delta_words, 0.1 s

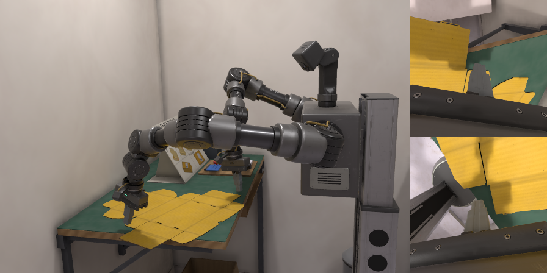R 112 497 1434, 11 99 -8, -80 13 59, 0. L -281 515 1204, -24 96 17, -77 -29 56, 0. Base. Camera 553, -1 20 98, 100 4 0

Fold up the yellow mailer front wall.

R left 4 down 18 tipaway 0 open 1 L right 1 tipaway 0 open 1 B500500500
